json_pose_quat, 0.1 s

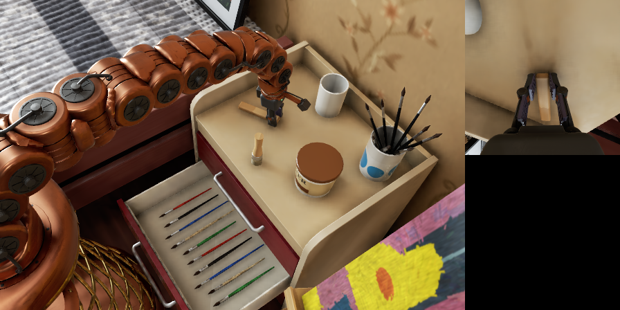R 809 -57 351, 15 -3 -99, -96 -24 -14, 26. Camera 113 -528 1369, 41 38 -83, 69 -72 1
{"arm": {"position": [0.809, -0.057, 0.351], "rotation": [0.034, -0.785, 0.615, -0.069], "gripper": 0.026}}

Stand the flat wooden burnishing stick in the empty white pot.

{"arm": {"position": [0.812, -0.057, 0.378], "rotation": [0.029, -0.788, 0.609, -0.087], "gripper": 0.000}}
